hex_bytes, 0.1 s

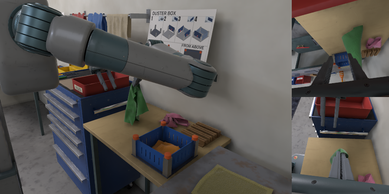R -53 328 1059, -35 77 52, 83 0 56, 2. L -201 381 1156, 44 67 -60, 81 0 59, 45. Base. Camera 1428, 0 36 93, 100 -1 0

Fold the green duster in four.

82D7C6735800800800F5A7D47E88217E17B37E0A61800800800
